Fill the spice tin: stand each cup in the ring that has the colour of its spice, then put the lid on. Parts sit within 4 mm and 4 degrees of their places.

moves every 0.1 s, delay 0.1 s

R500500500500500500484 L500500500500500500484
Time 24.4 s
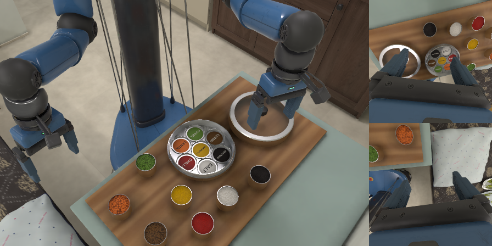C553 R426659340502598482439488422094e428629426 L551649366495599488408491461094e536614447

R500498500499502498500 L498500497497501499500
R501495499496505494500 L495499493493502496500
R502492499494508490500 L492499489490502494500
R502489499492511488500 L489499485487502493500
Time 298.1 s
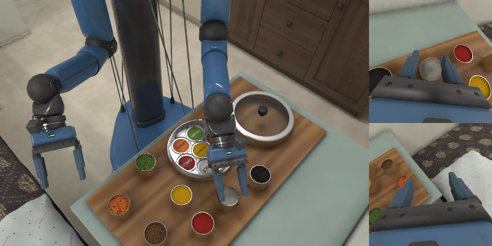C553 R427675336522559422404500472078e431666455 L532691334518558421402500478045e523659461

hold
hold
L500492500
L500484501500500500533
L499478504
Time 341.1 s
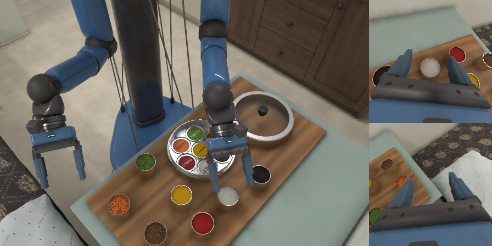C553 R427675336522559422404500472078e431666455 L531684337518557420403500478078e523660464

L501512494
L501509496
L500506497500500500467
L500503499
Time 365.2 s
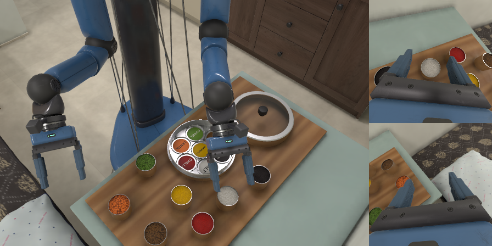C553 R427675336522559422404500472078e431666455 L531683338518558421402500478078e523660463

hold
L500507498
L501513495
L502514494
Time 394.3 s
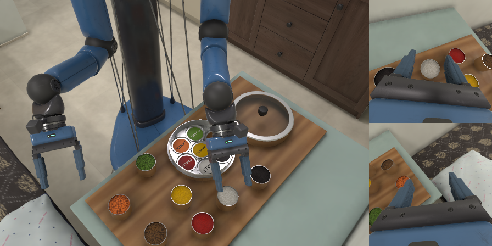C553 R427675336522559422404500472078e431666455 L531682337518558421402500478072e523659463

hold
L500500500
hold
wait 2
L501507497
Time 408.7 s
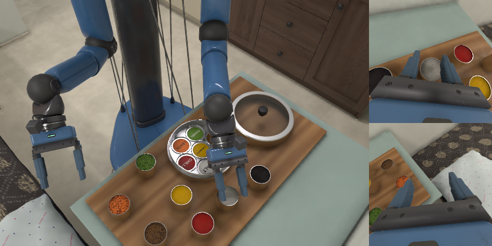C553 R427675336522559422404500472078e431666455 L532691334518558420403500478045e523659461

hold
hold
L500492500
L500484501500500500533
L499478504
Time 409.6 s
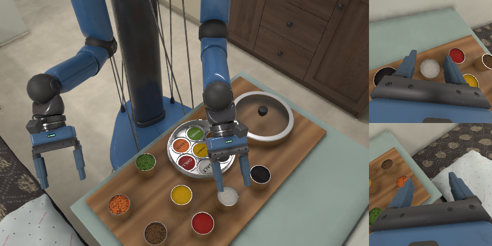C553 R427675336522559422404500472078e431666455 L531682337518558421403500478067e523659463

hold
hold
hold
L500500501
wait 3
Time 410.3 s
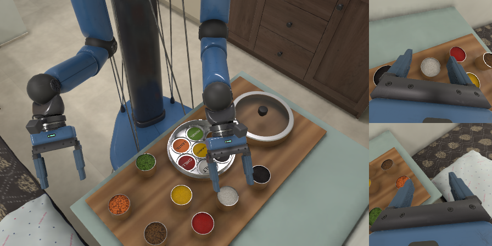C553 R427675336522559422404500472078e431666455 L531683338518558420403500478078e523660464

L501506497
L501512494
L501514493
L501513494
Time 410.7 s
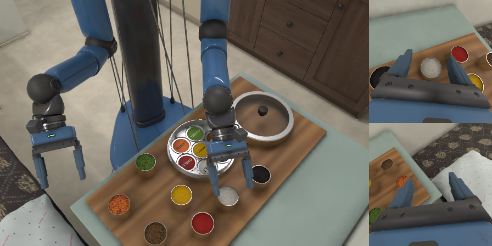C553 R427675336522559422404500472078e431666455 L531687336518558421403500478078e523659463

L501509496
L500506498500500500467
L500503499
L500502499
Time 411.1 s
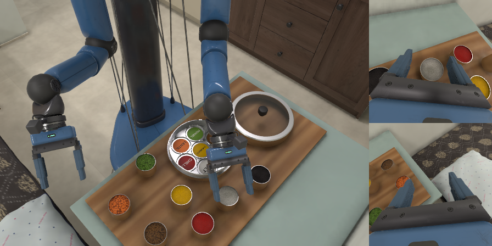C553 R427675336522559422404500472078e431666455 L532690335518558421403500478078e523659461

hold
hold
hold
hold
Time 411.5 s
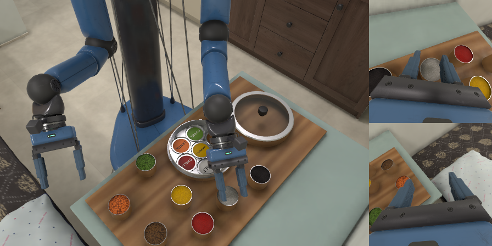C553 R427675336522559422404500472078e431666455 L532691334518558421403500478045e523659461

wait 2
L500492501
L500484501500500500533
L499479504
L498478508
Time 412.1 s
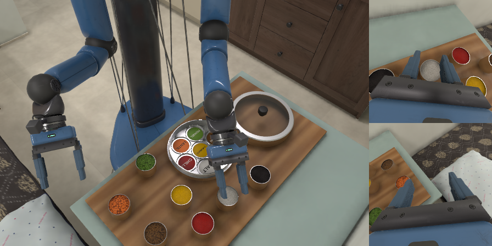C553 R427675336522559422404500472078e431666455 L532686335518558421403500478045e523659461

L498489508
L499501506
L500504503
hold
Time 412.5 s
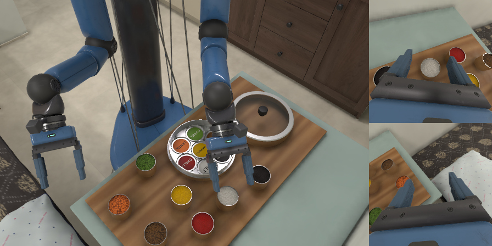C553 R427675336522559422404500472078e431666455 L531683338518558421403500478078e523660463

hold
L501507498
L501513495
L501514494
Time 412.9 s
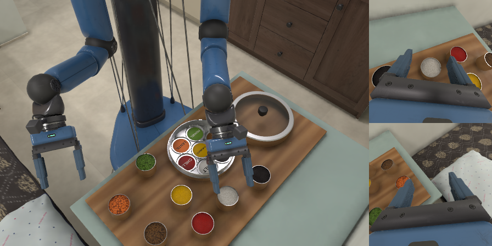C553 R427675336522559422404500472078e431666455 L531685337518558421403500478078e523660463

L501512494
L501509496
L501505498500500500467
L500503499
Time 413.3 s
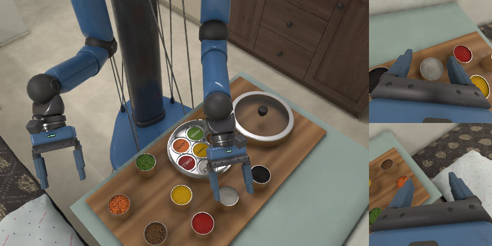C553 R427675336522559422404500472078e431666455 L532690335518558421403500478078e523659462

L500502499
hold
hold
hold
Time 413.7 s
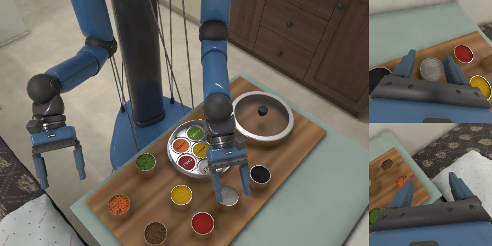C553 R427675336522559422404500472078e431666455 L532691334518558421403500478058e523659461

hold
hold
hold
L500492500
L500484501500500500533
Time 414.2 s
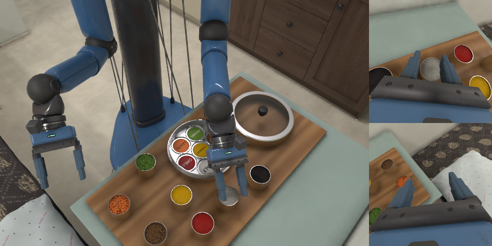C553 R427675336522559422404500472078e431666455 L532690334518558421403500478045e523659461

L499479504
L498479508
L498489508
L499501506
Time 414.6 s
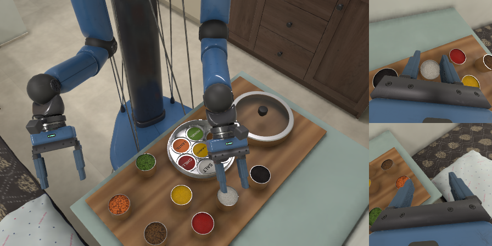C553 R427675336522559422404500472078e431666455 L531682337518558421403500478052e523659462

L500504503
hold
hold
hold
hold
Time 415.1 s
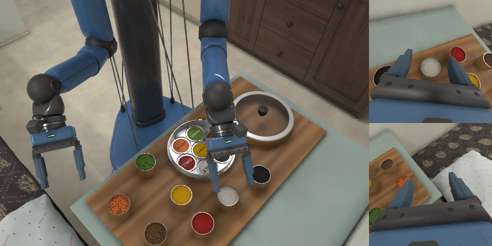C553 R427675336522559422404500472078e431666455 L531683338518558421403500478078e523660464

hold
L500506498
L501512495
L501514494
L501513494
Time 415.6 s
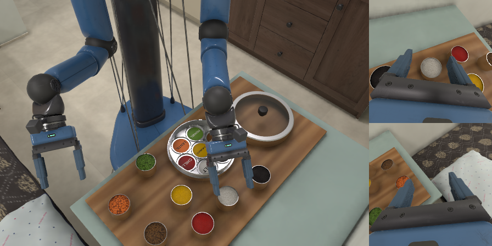C553 R427675336522559422404500472078e431666455 L532687336519558421403500478078e523659463

L500509496
L500505497500500500467
L500503498
hold
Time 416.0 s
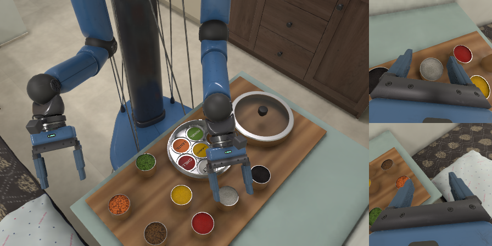C553 R427675336522559422404500472078e431666455 L532690334519558421403500478077e523659461

L500501500
hold
hold
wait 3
L500492501
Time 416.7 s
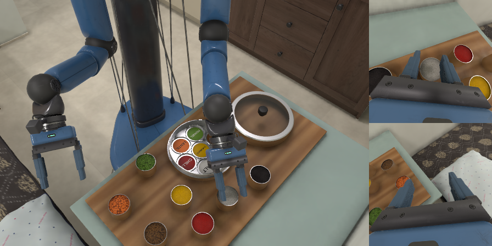C553 R427675336522559422404500472078e431666455 L532691334519558421403500478045e523659461

L500484502500500500533
L500479504
L499478507
L499489508
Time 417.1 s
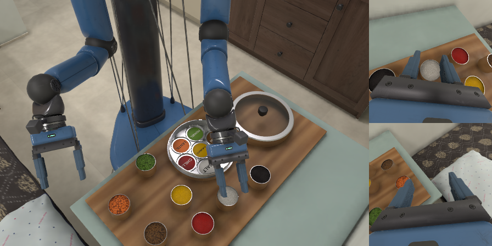C553 R427675336522559422404500472078e431666455 L532685335518558421403500478045e523659461

L499501506
L499504503
hold
hold
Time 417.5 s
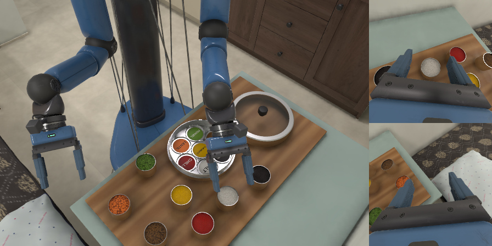C553 R427675336522559422404500472078e431666455 L531683338518558421403500478078e523660464

hold
L501506498
L501513495
L502514493
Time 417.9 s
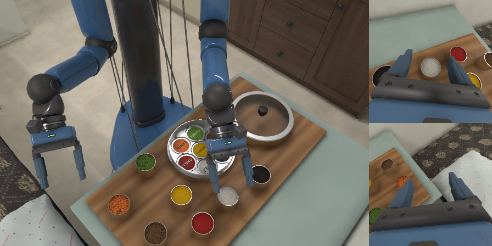C553 R427675336522559422404500472078e431666455 L531685337519558421403500478078e523660463

L501512494
L501509496
L500506498500501500467
L500503498
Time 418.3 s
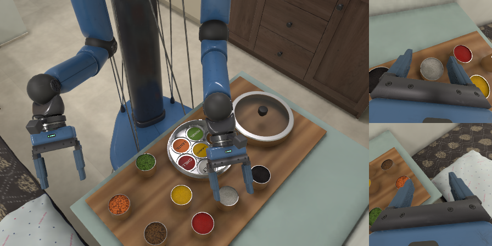C553 R427675336522559422404500472078e431666455 L532690335518558421403501478078e523659461

L500502499
L500501500
hold
hold
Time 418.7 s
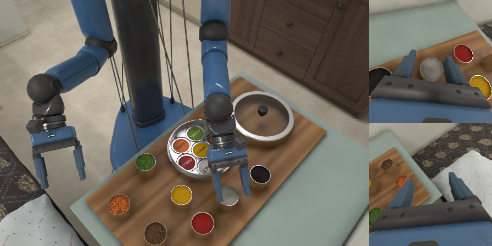C553 R427675336522559422404500472078e431666455 L532691334518558421402501478055e523659461

hold
hold
hold
L500492500
L500484501500500500533
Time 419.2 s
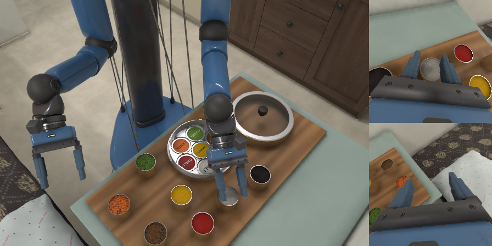C553 R427675336522559422404500472078e431666455 L532691334518558420402501478045e523659461

L499478504
L499478507
L499489508
L499502507
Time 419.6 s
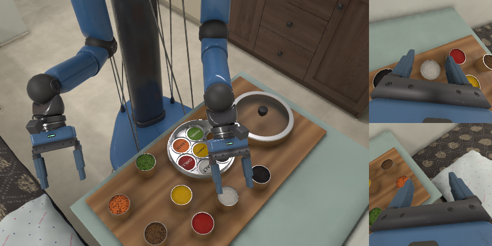C553 R427675336522559422404500472078e431666455 L532682336518558420402500478076e523659462

hold
hold
hold
L500507498
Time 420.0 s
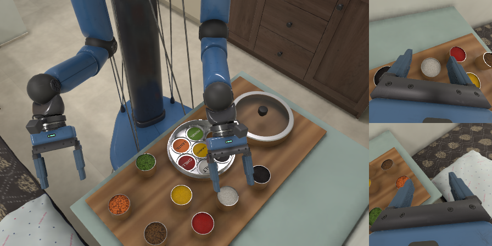C553 R427675336522559422404500472078e431666455 L531683338518558420402501478078e523660464

L500513495
L501514494
L501512494
L501509495
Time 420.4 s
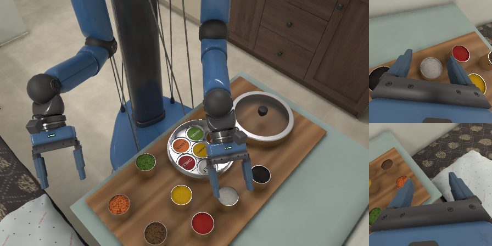C553 R427675336522559422404500472078e431666455 L532688336518558421402501478078e523659462

L501506497499500500467
L500503499
L500502500
hold
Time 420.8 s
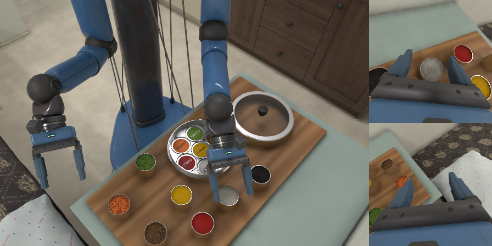C553 R427675336522559422404500472078e431666455 L532691334518557420402500478077e523659461

hold
hold
hold
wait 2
L500492500
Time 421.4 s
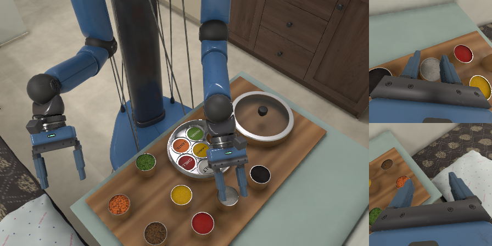C553 R427675336522559422404500472078e431666455 L532691334518557420402500478045e523659461

L500484501500500500533
L499478504
L499478508
L499489508
